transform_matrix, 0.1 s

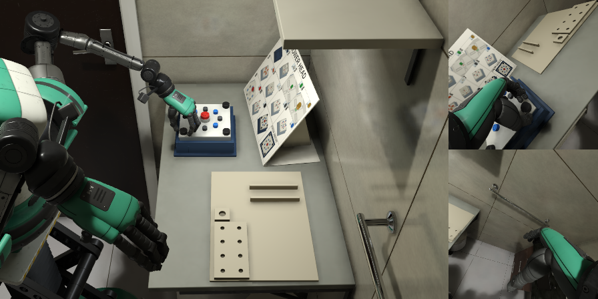R 439 -271 547, 0 0 -100, 100 0 0, 96, tips 15 -12 123, 21 106 124, 4 106 125, -13 107 122, -28 104 102. L 311 490 96, -1 0 -100, -99 12 1, 33, tips 16 -23 125, 24 -71 125, 7 -71 126, -10 -40 66, -21 -39 60. Base. Camera 665 -671 1154, -13 71 -69, 98 19 1
right matrix: -0.003 1.000 -0.001 0.439 1.000 0.003 0.001 -0.271 0.001 -0.001 -1.000 0.547; gripper: 0.096; thumb: 0.015 -0.012 0.123; index: 0.021 0.106 0.124; middle: 0.004 0.106 0.125; ring: -0.013 0.107 0.122; little: -0.028 0.104 0.102
left matrix: -0.121 -0.993 -0.013 0.311 -0.993 0.121 0.002 0.490 -0.001 0.013 -1.000 0.096; gripper: 0.033; thumb: 0.016 -0.023 0.125; index: 0.024 -0.071 0.125; middle: 0.007 -0.071 0.126; ring: -0.010 -0.040 0.066; little: -0.021 -0.039 0.060
base: 0.000 0.000 0.000

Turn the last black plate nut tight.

right matrix: -0.003 1.000 -0.002 0.439 1.000 0.003 0.001 -0.271 0.001 -0.002 -1.000 0.547
left matrix: -0.130 -0.991 -0.013 0.311 -0.992 0.130 0.002 0.489 -0.001 0.013 -1.000 0.095; gripper: 0.023; thumb: 0.015 -0.029 0.125; index: 0.024 -0.066 0.125; middle: 0.007 -0.065 0.126; ring: -0.010 -0.040 0.065; little: -0.021 -0.039 0.059
